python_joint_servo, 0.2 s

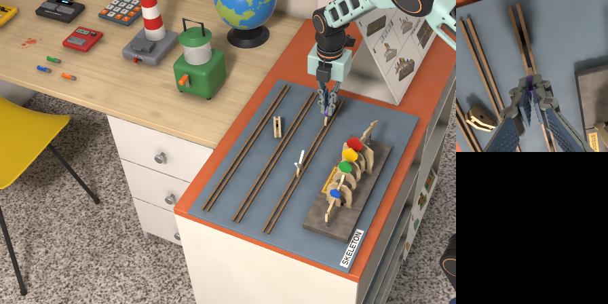R joints 1 49 -24 93 26 43 53, 545 -166 82, 1 0 -100, -100 -1 -1, 5. Torso joints 366. Base. Camera 106 1025 1277, 37 -58 -73, -88 -46 -9
arm.servo_j([0.019, 0.854, -0.412, 1.620, 0.452, 0.756, 0.926])
arm.gripper.move(0.005)
torso.move(0.366)
base.move(0.000, 0.000, 0.000)

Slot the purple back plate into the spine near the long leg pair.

arm.servo_j([0.011, 0.792, -0.402, 1.663, 0.403, 0.770, 0.841])
arm.gripper.move(0.000)
